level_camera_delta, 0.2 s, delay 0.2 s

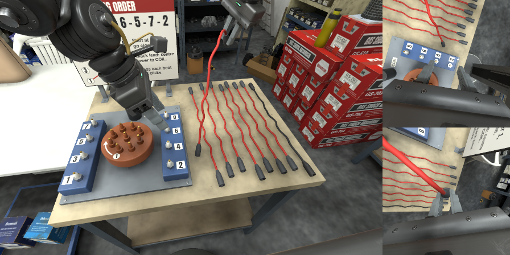R 116 211 577, -23 93 29, -58 -37 72, 18. L -73 282 298, 40 91 10, 24 0 -97, 56. Base. Head -10 48. Camera 513, 0 74 67, 100 0 0

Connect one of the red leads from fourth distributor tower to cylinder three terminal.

R549515466477523519482 L502502501 B500500500
